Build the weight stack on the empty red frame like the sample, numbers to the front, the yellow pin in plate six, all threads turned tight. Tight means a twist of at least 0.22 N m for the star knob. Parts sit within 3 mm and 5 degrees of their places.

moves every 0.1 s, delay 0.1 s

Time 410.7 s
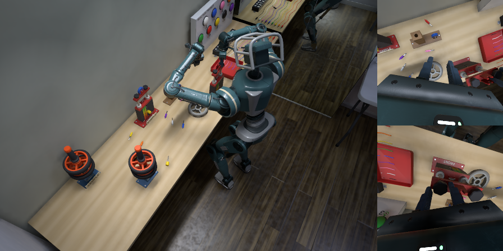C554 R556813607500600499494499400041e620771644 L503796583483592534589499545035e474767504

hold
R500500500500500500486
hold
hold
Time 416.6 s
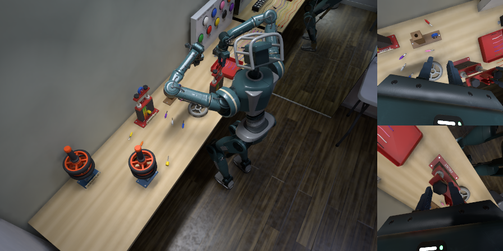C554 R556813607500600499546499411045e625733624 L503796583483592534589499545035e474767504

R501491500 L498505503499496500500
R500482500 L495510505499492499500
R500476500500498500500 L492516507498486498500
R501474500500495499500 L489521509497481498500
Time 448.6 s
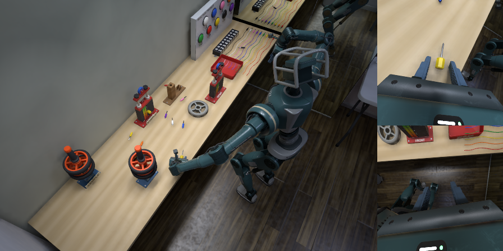C554 R633787589476596511540500592051e716758601 L486877454514567573598499482046e537793411

hold
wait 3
L500499499
hold
hold
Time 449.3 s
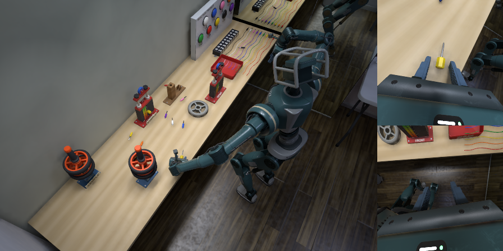C554 R633787589476596511540500592051e716758601 L486876454514567573598499482046e537792411

hold
L500501500500500500463
hold
L500501500
L500500500500500500466
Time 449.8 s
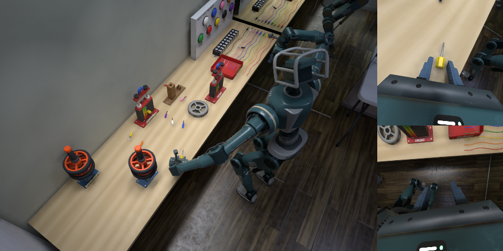C554 R633787589476596511540500592051e716758600 L486877454514567573598499482025e537793411

hold
L500500500
hold
L500499500
L500492500
L501484501
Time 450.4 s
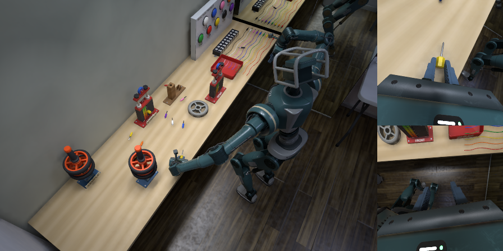C554 R633787589476596511540500592051e716758601 L486876454514567573598499482021e537791411

L504478508
L508477517
L515481530500496500500
L523487541500492500500
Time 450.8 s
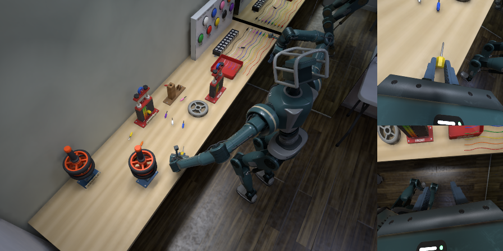C554 R633787589476596511540500592051e716758600 L488867459513568573599499483021e539780409

L529492547500490499500
L532494548501488499500
L534495549501487500500
L535496549500487500500
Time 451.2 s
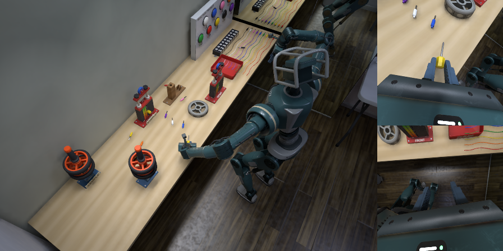C554 R633787589476596511540500592051e716758601 L499864477503567574600498497021e541773408

L536497548500487500500
L536498547500487500500
L535498547500486500500
L535499546500485500500
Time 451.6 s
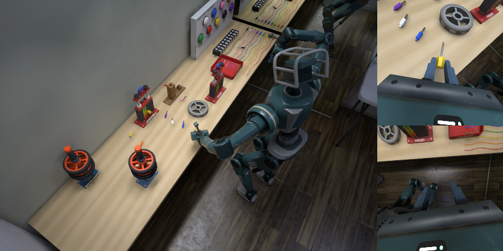C554 R633787589476596511540500592051e716758600 L517863502486567573598499520021e539776410

L535499545500485500500
L535499544500485500500
L534499542500486500500e504597522
L532498541500487500500
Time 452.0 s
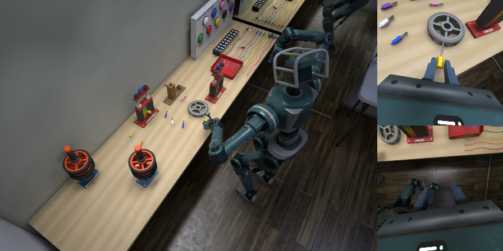C554 R633787589476596511540500592051e716758600 L532862522470567568591498542021e537810416

L532499542500487500500
L532499542499486500500
L532498543499486500500
L534498546500486500500
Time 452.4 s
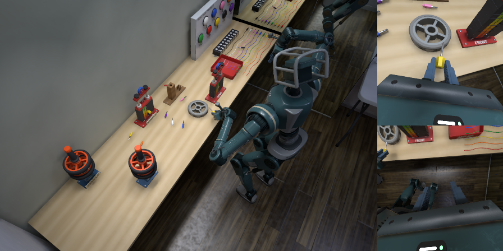C554 R633787589476596511540500592051e716758600 L544862538459567561582499557021e542837435

L534498547500487500500
L535497549500487499500
L532497548500488499500e539512570
L529496546501489500500
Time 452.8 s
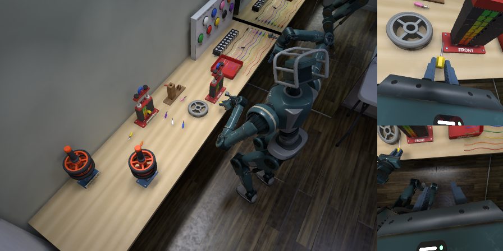C554 R633787589476596511540500592051e716758600 L560861562446568550567499574021e560854478

L525496541501491500500
L520497535500493500500
L514498526500495499500
L509498518501497499500
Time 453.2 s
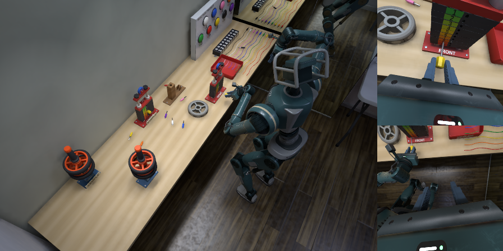C554 R633787589476596511540500592051e716758601 L570859580439567542556499583021e572852497

L505499510
L502500504500500500500
hold
hold
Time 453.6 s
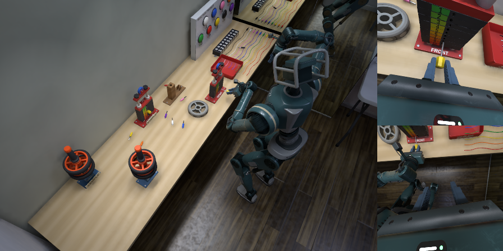C554 R633787589476596511540500592051e716758600 L571859583439567541554498584021e573851500

hold
L498500501
L496499503499500501500
L495499504
L496499504499499500500
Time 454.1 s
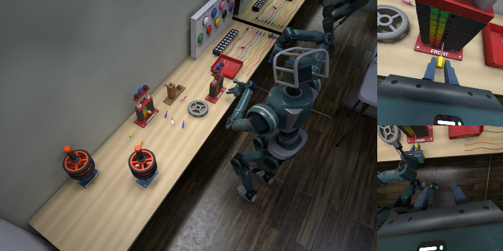C554 R633787589476596511540500592051e716758600 L570859585438567540554500584021e573850500

L496500503
L496500503499500500500
L495500503
L496500503
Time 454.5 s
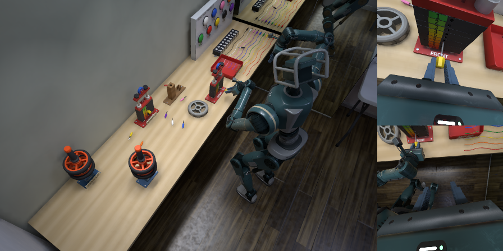C554 R633787589476596511540500592051e716758600 L568859586438568539554501584021e572849502

L496500503
L495499503
L495499503
L495500503
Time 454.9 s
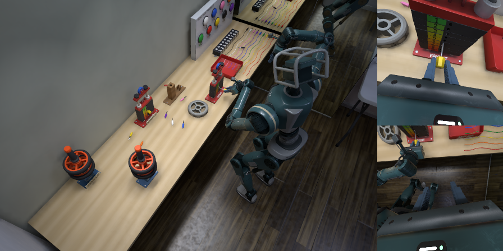C554 R633787589476596511540500592051e716758600 L566859587438568539554501584021e571848502

L495500503
L495500503
L496500503
L496500503
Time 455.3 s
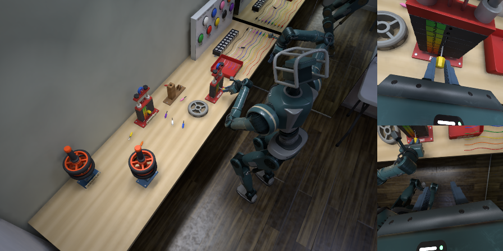C554 R633787589476596511540500592051e716758600 L564859588438568539554501584021e571848502

L496500504
L495500504
L495500503
L496500503
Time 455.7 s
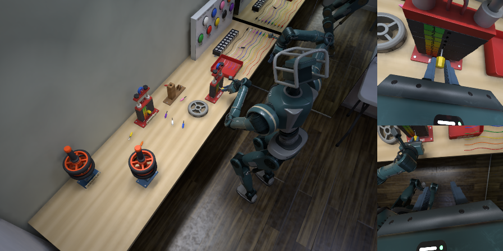C554 R633787589476596511540500592051e716758600 L562859590438568539554501584021e570847503

L496500503
L495499503
L495499503
L495500503
